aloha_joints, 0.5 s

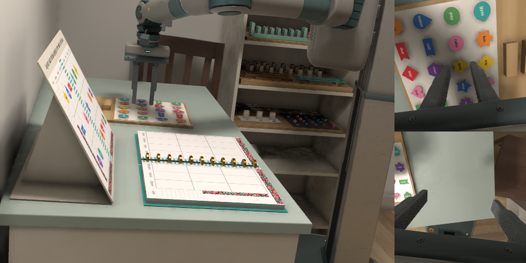R joints 100 16 -87 87 -81 96 -108, 624 -16 232, 0 0 -100, 0 -100 0, 128. L joints 96 47 -110 99 91 -73 -27, 619 305 41, 0 0 -100, 98 22 0, 40. Torso joints 684. Base. Camera 300 2033 478, 8 -96 -28, -99 -12 11
[1.670, 0.823, -1.927, 1.720, 1.594, -1.278, -0.471, 0.31, 1.743, 0.276, -1.520, 1.519, -1.413, 1.676, -1.886, 1.00, 0.684, 0.000, 0.000, 0.000]

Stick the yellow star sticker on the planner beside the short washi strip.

[1.638, 0.816, -1.931, 1.707, 1.572, -1.253, -0.469, 0.31, 1.743, 0.277, -1.520, 1.519, -1.413, 1.676, -1.886, 1.00, 0.684, 0.000, 0.000, 0.000]
